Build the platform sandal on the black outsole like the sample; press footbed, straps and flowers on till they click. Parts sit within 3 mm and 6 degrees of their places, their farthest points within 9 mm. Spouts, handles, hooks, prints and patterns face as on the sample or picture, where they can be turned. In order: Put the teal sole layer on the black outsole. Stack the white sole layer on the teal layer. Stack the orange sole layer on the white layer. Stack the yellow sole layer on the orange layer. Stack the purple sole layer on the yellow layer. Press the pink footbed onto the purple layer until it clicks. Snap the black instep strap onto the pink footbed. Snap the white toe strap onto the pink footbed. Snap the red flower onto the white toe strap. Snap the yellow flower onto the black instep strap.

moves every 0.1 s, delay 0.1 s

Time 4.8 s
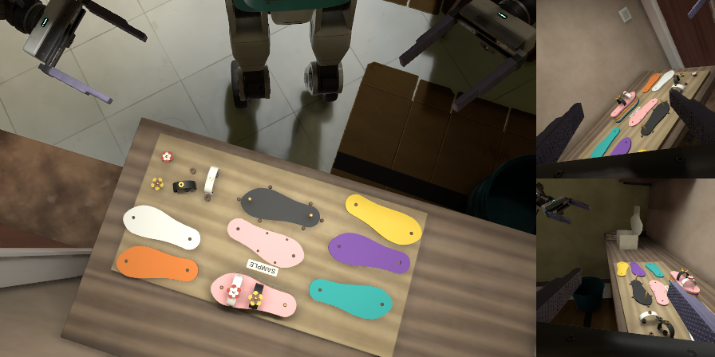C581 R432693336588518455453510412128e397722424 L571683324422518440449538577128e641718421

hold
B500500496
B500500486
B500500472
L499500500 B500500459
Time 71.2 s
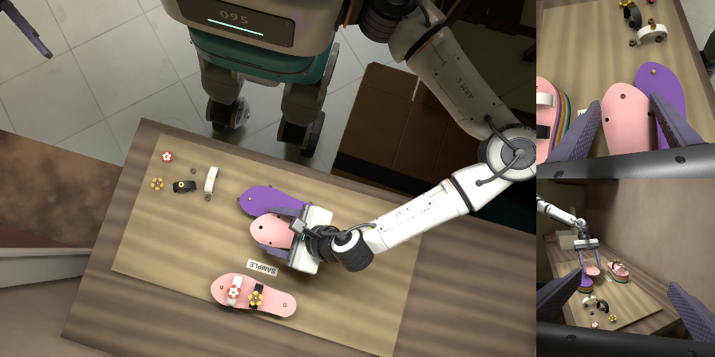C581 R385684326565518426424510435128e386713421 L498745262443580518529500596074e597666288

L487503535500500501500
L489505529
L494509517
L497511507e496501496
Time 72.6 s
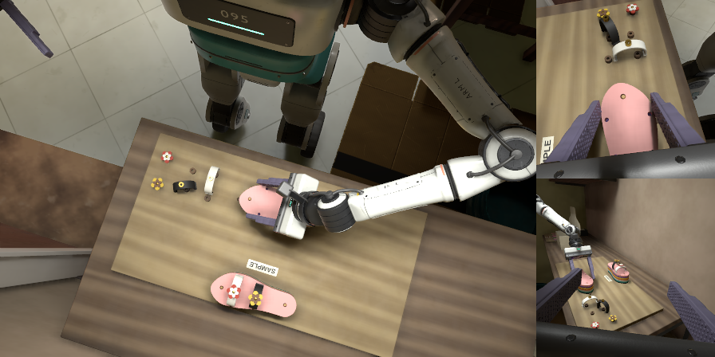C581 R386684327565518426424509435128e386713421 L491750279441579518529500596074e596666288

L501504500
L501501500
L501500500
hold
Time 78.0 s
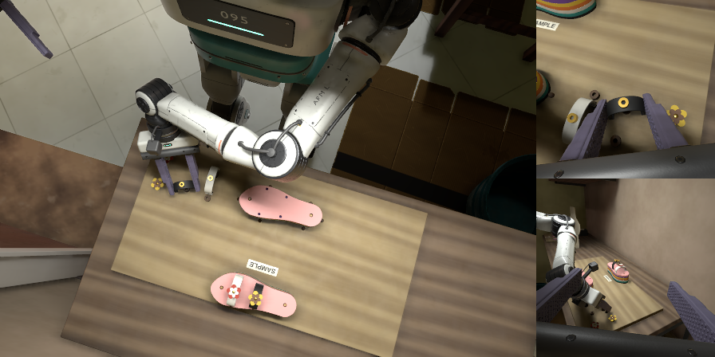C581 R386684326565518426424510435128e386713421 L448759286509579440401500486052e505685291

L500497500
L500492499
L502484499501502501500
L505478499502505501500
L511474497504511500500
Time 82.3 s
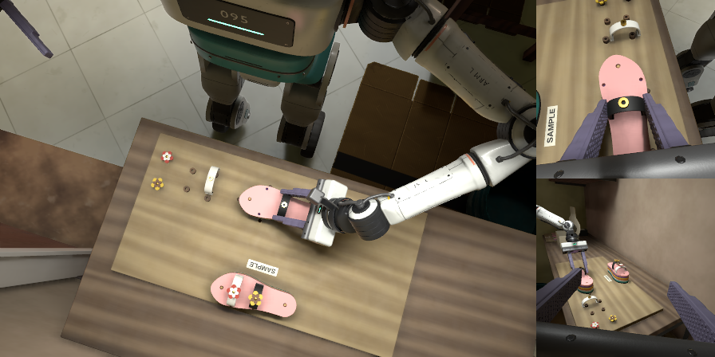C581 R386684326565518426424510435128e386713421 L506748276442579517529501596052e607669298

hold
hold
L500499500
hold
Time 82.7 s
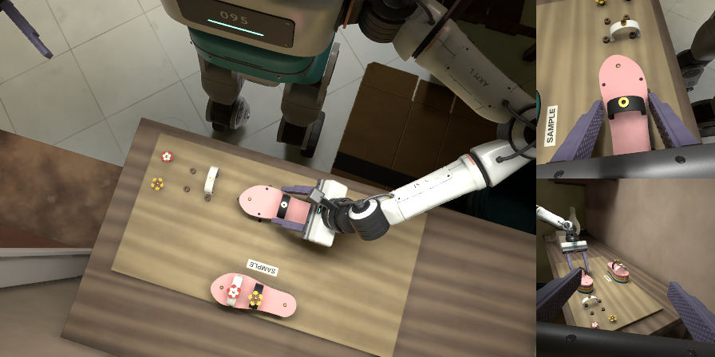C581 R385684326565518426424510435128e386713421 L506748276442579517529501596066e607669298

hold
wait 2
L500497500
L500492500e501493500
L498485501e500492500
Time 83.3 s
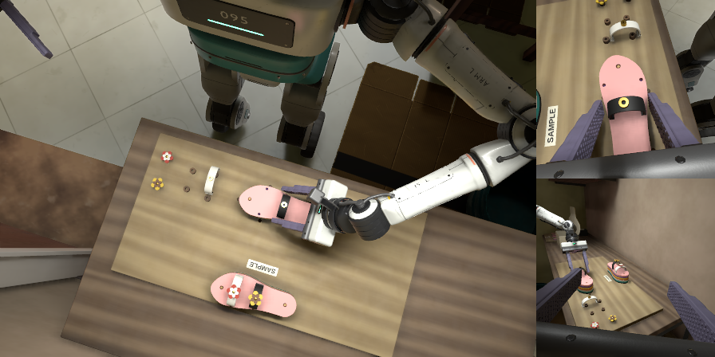C581 R385684326565518426424510435128e386713421 L506747276442579517529501596066e608669298

L494480502500500500518
L486480505500500501500
L478484509501500502500
L469492512501499503500
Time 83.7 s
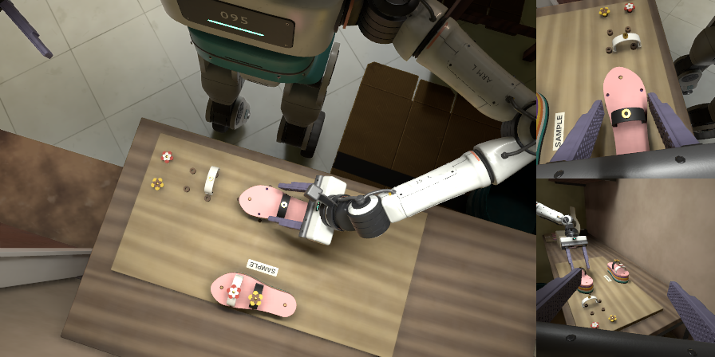C581 R385684326565518426424510435128e385713421 L504740276442579517529501596066e607666298

L462500515501499504500
L458508516502499504500
L456514517502499504500e470504476
L456516518501499505500
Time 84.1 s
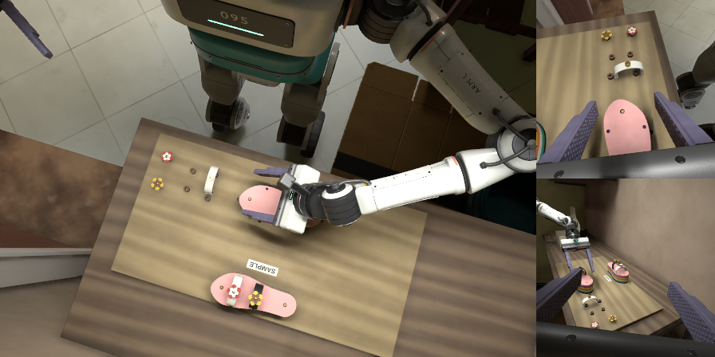C581 R386684326565518426424510435128e385713421 L487739283437576518528500596084e599667290

L457515517501499505500
L462513514501499504500
L469511511501499503500
L479507508
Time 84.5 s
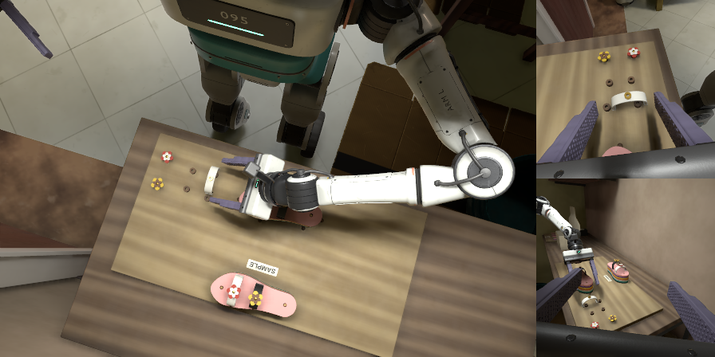C581 R385684326565518426424510435128e385713421 L471745290433572519527500596084e584670281

L488505505500499502500
L494502502
hold
hold
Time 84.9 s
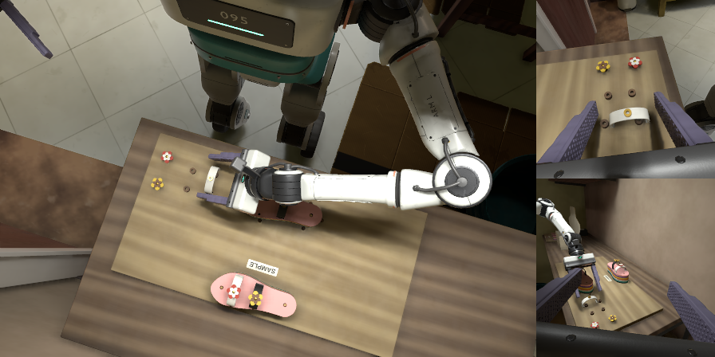C581 R386684326565518426424510435128e385713421 L462748293431569519526500597084e579672279

hold
L501506500
L501512500
L501517501e495506499
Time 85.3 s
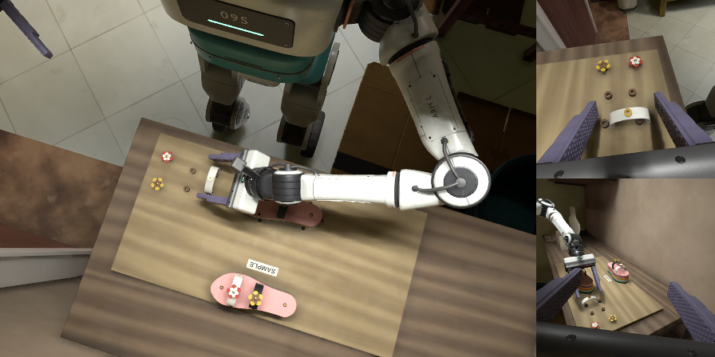C581 R385684326565518426424510435128e385713421 L462749293430569519526500597084e578672279

L501520500
L500517499
L500513500500500500460
L500509500500500500460
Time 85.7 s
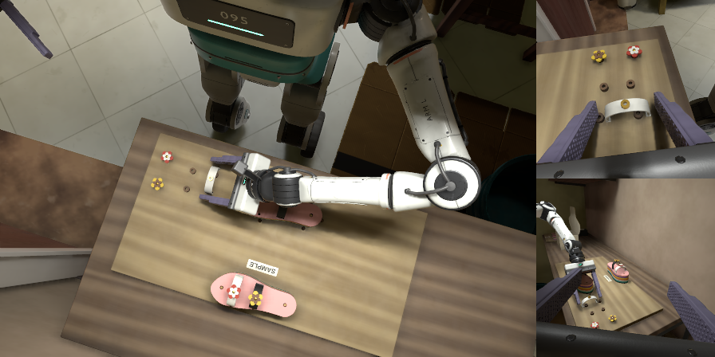C581 R385684326565518426424510435128e385713421 L463756293430569519526500597084e577676278

L500506500500500500460
hold
L500500500500500500460
L500500500500500500490
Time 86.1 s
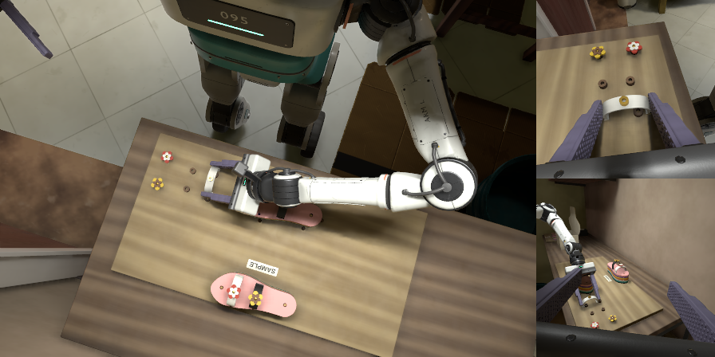C581 R385684326565518426424510435128e385713421 L462759293430569519526500597067e576678278

L500500500500500500490
L500500500500500500490
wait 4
L500496500
L501492499
L504485498
L507480498
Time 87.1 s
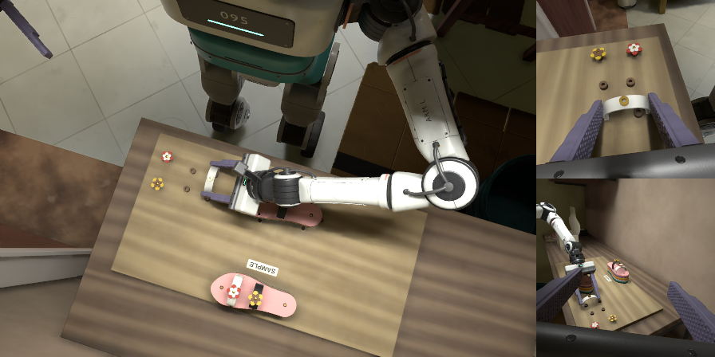C581 R385684326565518426424510435128e385713421 L463757292430569519526500597067e577677279

L515476494
L523474490500501500500
L532476486
L538481483500502500500
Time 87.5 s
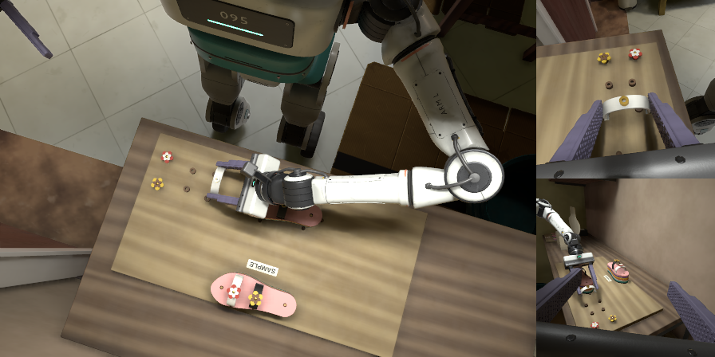C581 R385684326565518426424510435128e385713421 L469747290431569519526500596067e586672282

L540488483
L540495483
L535501485500501500500e521499518
L527505487
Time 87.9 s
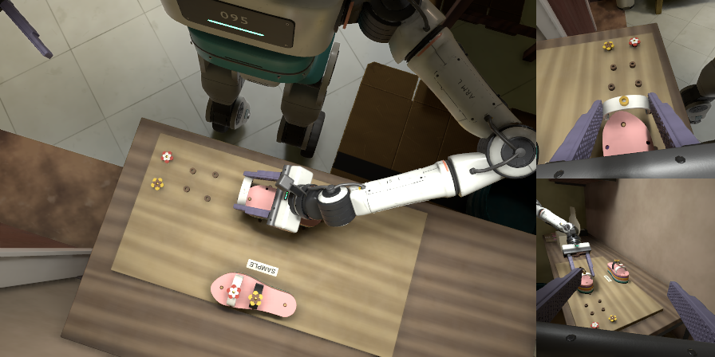C581 R385684326565518426424510435128e385713421 L486741282431569520528501596067e601672292

L517506492500501499500
L509505496
L504503498
hold
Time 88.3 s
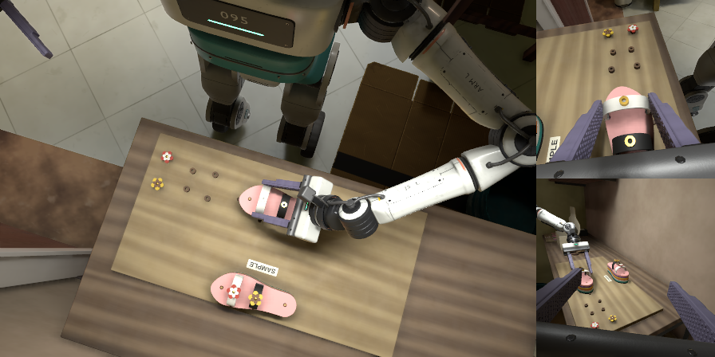C581 R385684326565518426424510435128e386713421 L495743279431570521529500596067e605672296

hold
hold
L498503501
L498505501500500501500
L498506500
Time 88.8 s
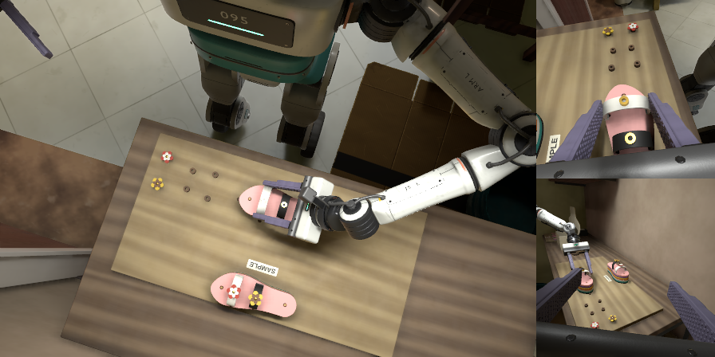C581 R385684326565518426424510435128e386713421 L495744278431570521529500596067e605672296

L498505500
L499505500
L500506500
L500506500
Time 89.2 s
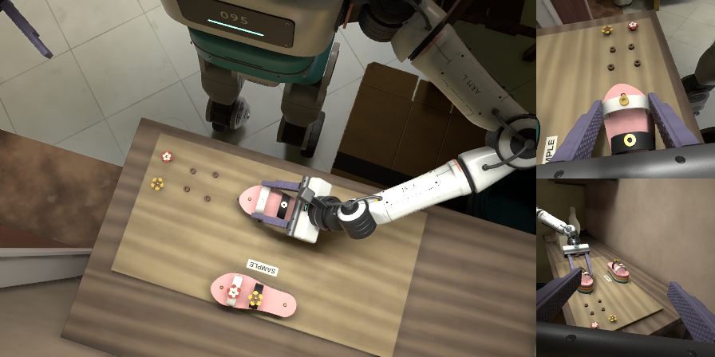C581 R385684326565518426424510435128e386713421 L494746279431569521529500596067e604673295

L500505500
L500505500
hold
hold
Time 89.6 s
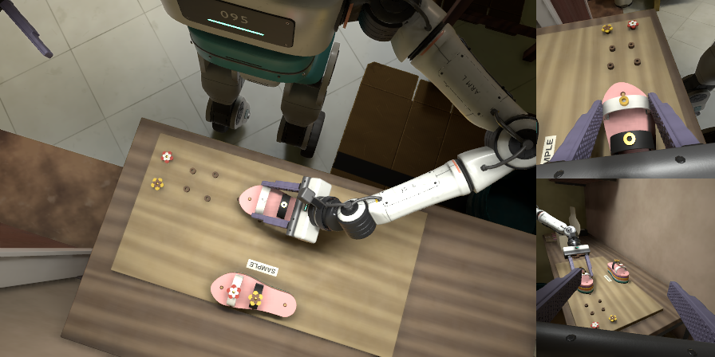C581 R386684326565518426424510435128e386713421 L494747279431569521529501596067e604674295

L500507500
L500509500
L500512500
L500515500
L500517500
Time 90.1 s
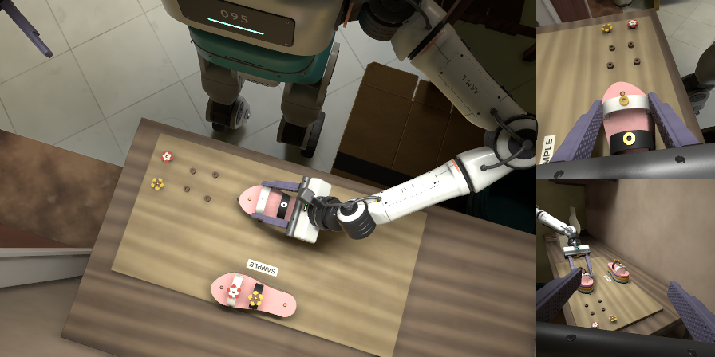C581 R386684327565518426424509435128e386713421 L494748279431569521529500596067e604674295

L500519500
hold
hold
L500515500
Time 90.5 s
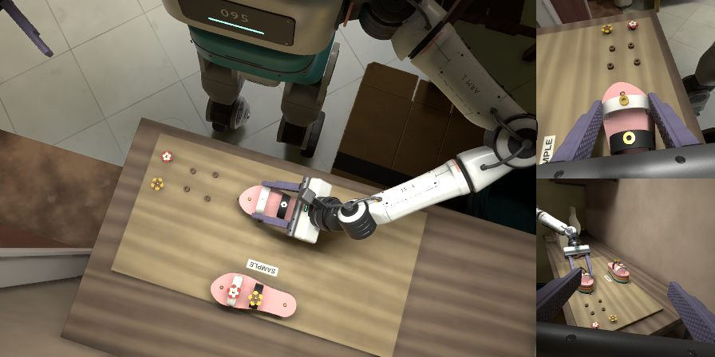C581 R386684327565518426424509435128e386713421 L494748279430568521529500596067e604674295

L500510500500500499513
L500505500
L500501500
L500500500
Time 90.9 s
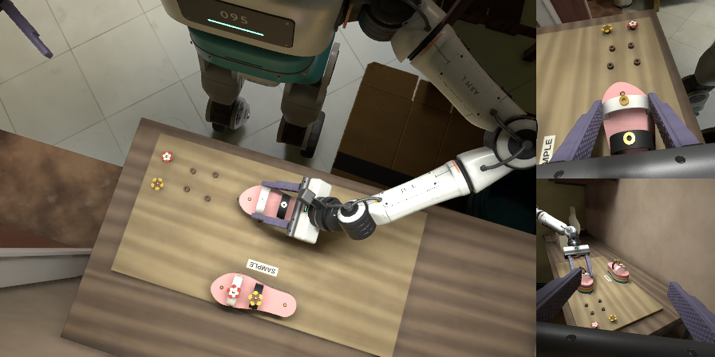C581 R385684326565518426424510435128e386713421 L494748279431569521529500596067e604674295

hold
hold
hold
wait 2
L500496500
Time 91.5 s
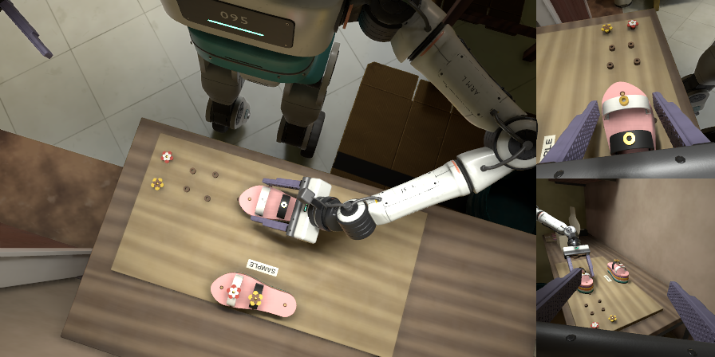C581 R385684326565518426424510435128e385713421 L494748279431569521529500596080e604674295

L499491500
L495484502500501500500
L490480506500502500466
L480482510500503500500e489492489
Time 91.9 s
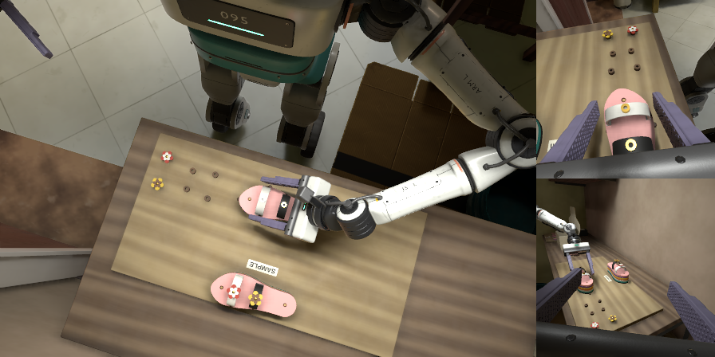C581 R386684326565518426424510435128e385713421 L493742279431569522530500595080e604673295

L470488515500504500500e480494482
L461498519500505500500e470497476
L456507522500506500500
L454512522500507500500
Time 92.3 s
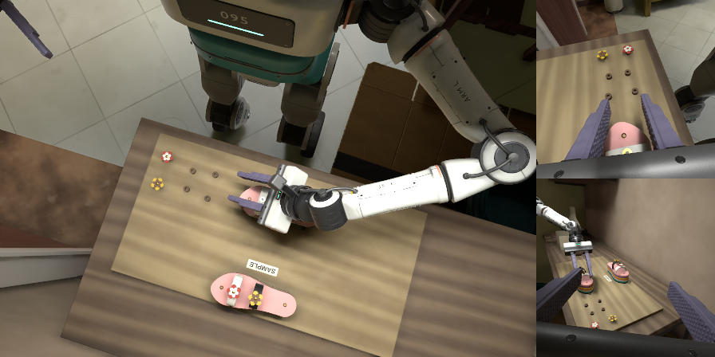C581 R385684326565518426424510435128e385713421 L479739286433569527537500593046e596670288

L454514523500506500500
L454515523500506500500
L454515523500506500500
L454515522499506500500
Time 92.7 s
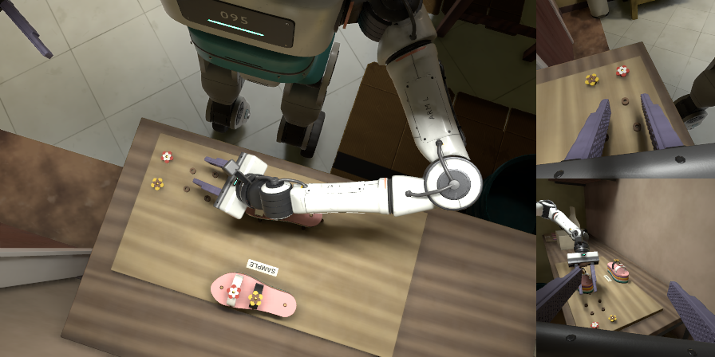C581 R386684326565518426424510435128e385713421 L458745296436569533546499589046e575674278

L455515522499506500500e448511493
L460514520500505501500e454510497
L467512517500504501500e462509500
L477509511499503500500e474509502
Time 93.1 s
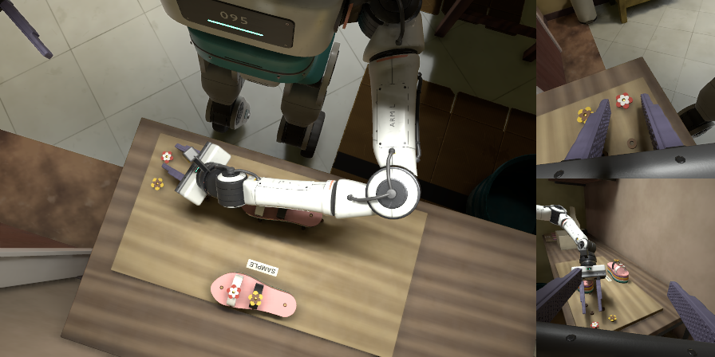C581 R385684326565518426424510435128e385713421 L439752306439569539554500584046e553679274

L486506506500502500500e484506502
L493503502e493502501
L498501500e498500500
L500500500e501500500
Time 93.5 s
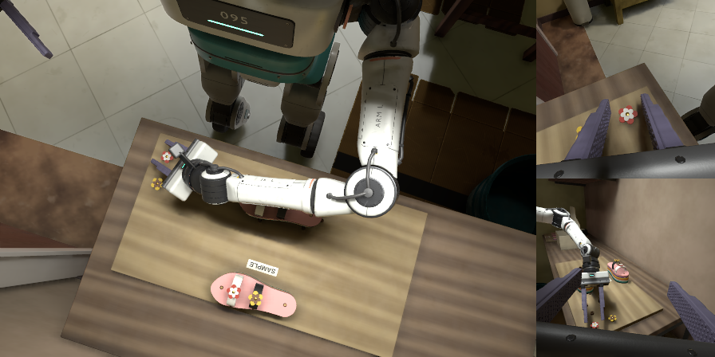C581 R385684326565518426424510435128e385713421 L434754308440569540556500583046e545681275

Le501500500
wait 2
L501505500500501500500
L501510501500502500500
L501512501500502500500
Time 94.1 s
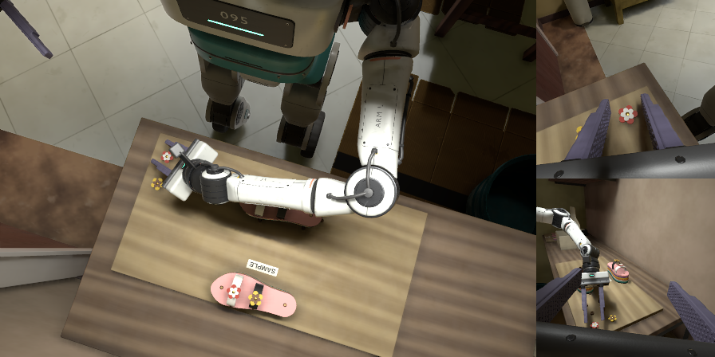C581 R385684326565518426424510435128e385713421 L434755308441569541556500583046e545682275

L500512500500501500460
L500509500500500500460
L500506500500500500460
L500503499499500500465
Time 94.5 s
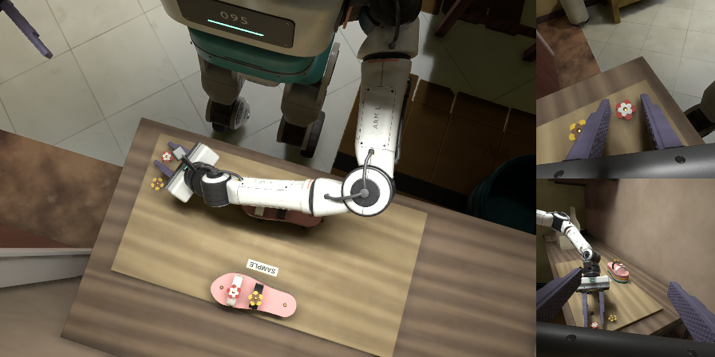C581 R385684326565518426424510435128e385713421 L434759309441569542558500582035e544686276

hold
hold
hold
hold
L500498500
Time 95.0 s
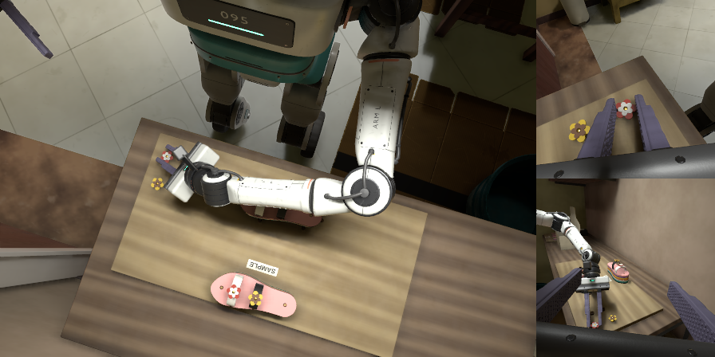C581 R386684326565518426424510435128e385713421 L434759309441569541558501582029e544686276

L501493499
L505484497500498500500
L511479495500496500500
L521478490500494500500
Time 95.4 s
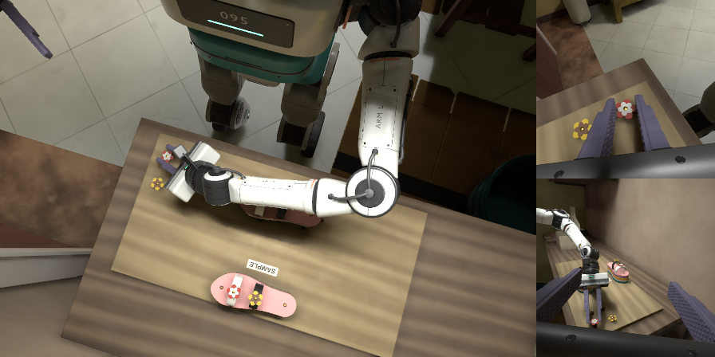C581 R385684326565518426424510435128e385713421 L436755308440570540556501583029e545683275

L531479485501492500500
L539481480501489500500
L545483477500487500500
L547485477500486500500
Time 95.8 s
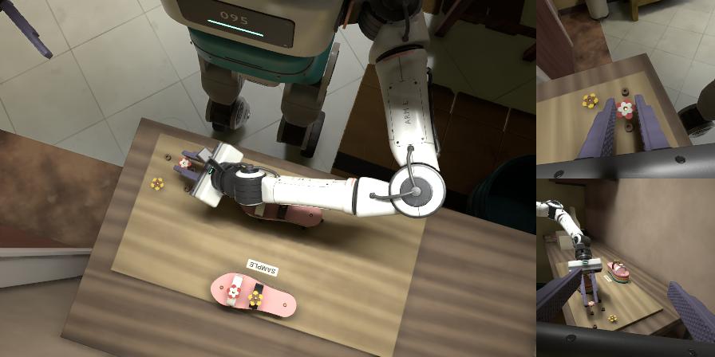C581 R385684326565518426424510435128e385713421 L450746300435569531543501590029e561673274

L547485477501486500500e553480516
L548485477501486499500
L548485476500486499500
L547488476500486500500
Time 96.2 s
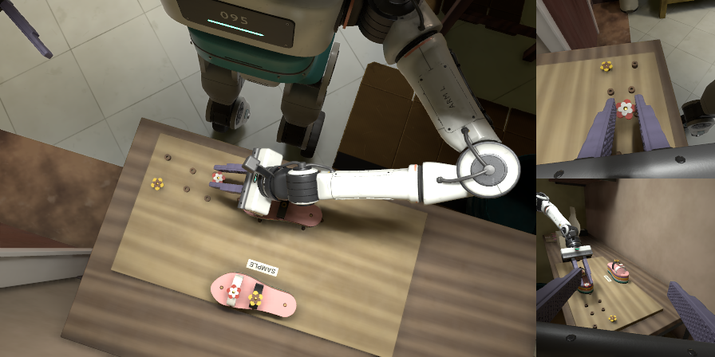C581 R385684326565518426424510435128e385713421 L471739290430569516522500598029e585664281

L546491477500487500500
L541495480500489499500
L532500484500491499500
L521503489500494500500
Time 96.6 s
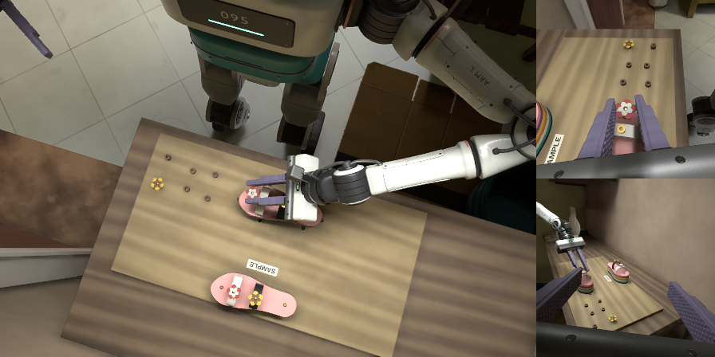C581 R386684326565518426424510435128e385713421 L490736281428569502503500600029e606663296

L512504494500497500500
L505503497
hold
hold
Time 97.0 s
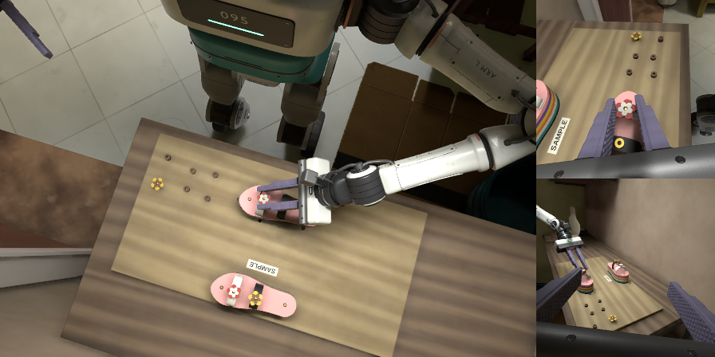C581 R385684326565518426424510435128e386713421 L495737278428569499499500600029e611665302

L500500500500499500500
hold
hold
L499501500500501500500
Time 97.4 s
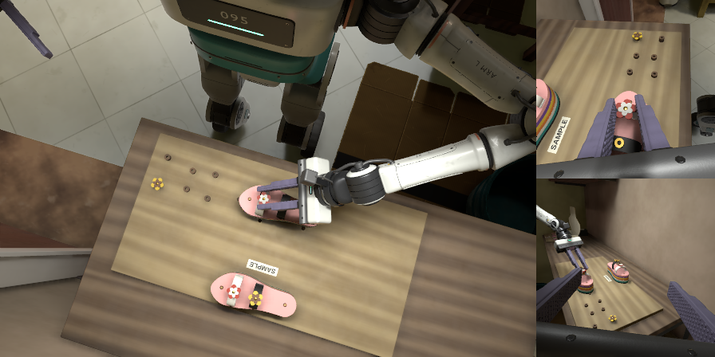C581 R385684326565518426424510435128e385713421 L495737278428569499498500600029e611665302

L498503500500502500500
L498504500
L498504499
L499505500e497499498
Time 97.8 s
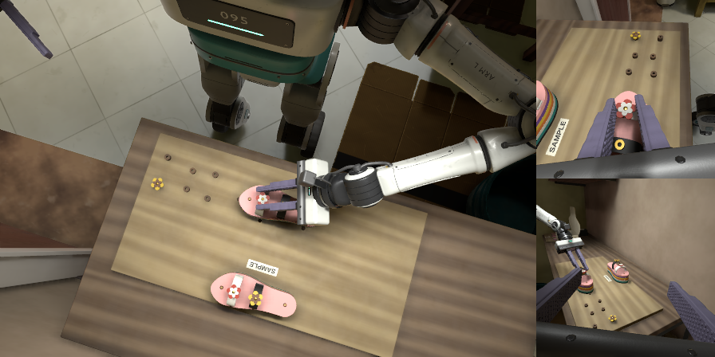C581 R385684326565518426424510435128e385713421 L494738278428569500500500600029e610665301

L500505500e498498498
L500506499
L501506500
L500506500
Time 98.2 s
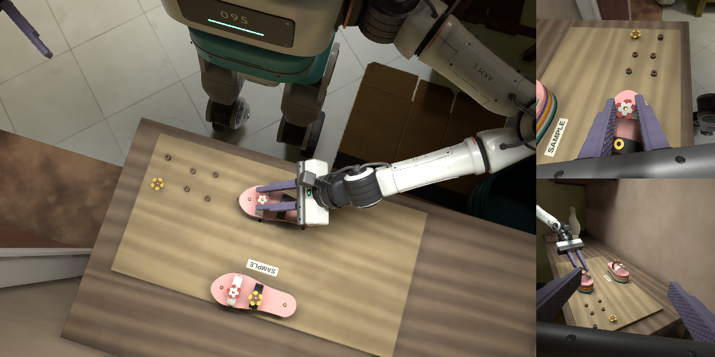C581 R386684326565518426424510435128e386713421 L494739278428569500500500600029e609665300

hold
hold
L500503500500500499513
L500500500
hold
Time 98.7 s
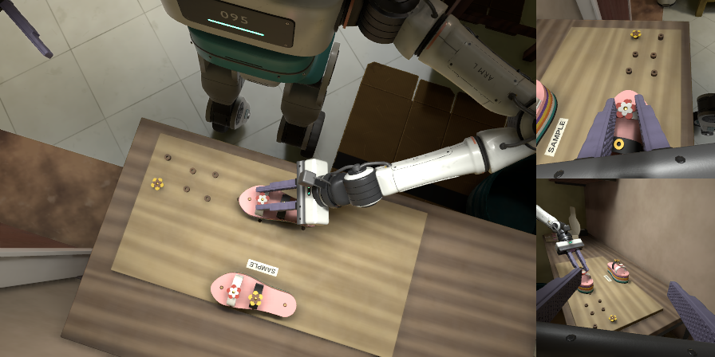C581 R385684326565518426424510435128e386713421 L494739278428569500500501600029e609665300

L500500500
hold
hold
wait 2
L500495500
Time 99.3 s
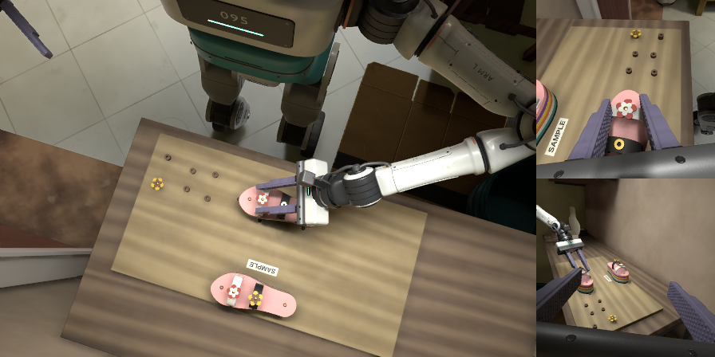C581 R385684326565518426424510435128e385713421 L494739278428569500500501600042e609664300

L499491500500501500504
L495486501500502500500
L488483502500503500500
L477488504500506500500
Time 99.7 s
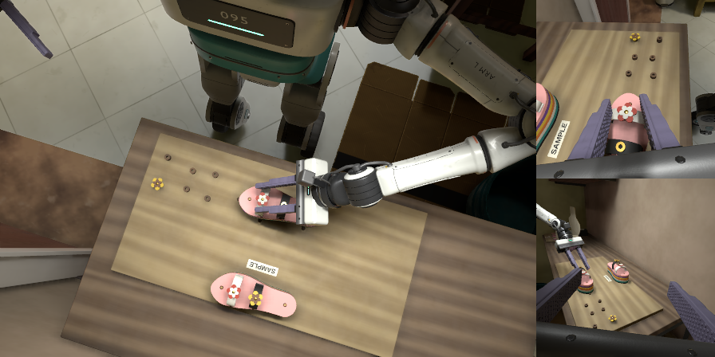C581 R386684326565518426424510435128e385713421 L494737278428570500501501600042e609664300

L466495506500509500500
L457506509500511500500e459498465
L452514510500512500500e451505464
L451519510500513500500e449512468
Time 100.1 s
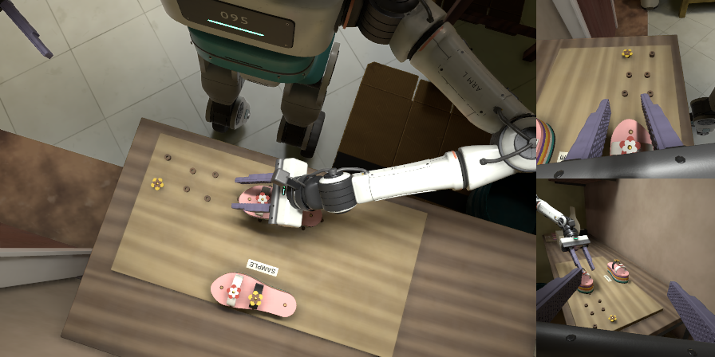C581 R386684326565518426424510435128e385713421 L479733281429570510514501599046e597662289

L451520510500513500500e447518474
L451520509500513500500e447523480
L450520509500513501500e445524485
L451520510500513501500e446526491
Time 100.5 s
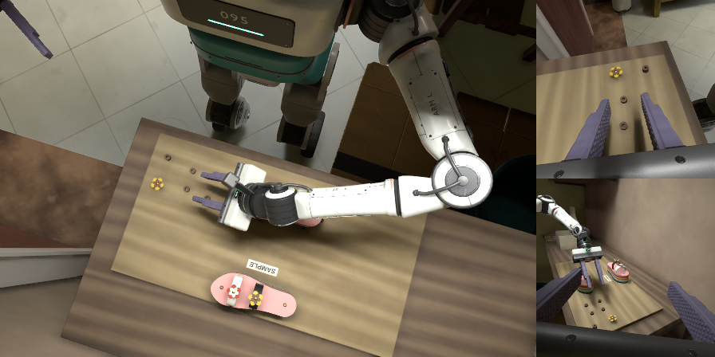C581 R385684326565518426424510435128e386713421 L458742286433570524534500594046e573669277

L452520509500512500500e445526496
L457518508499511500500
L464516507499509500500
L475511505500506500500
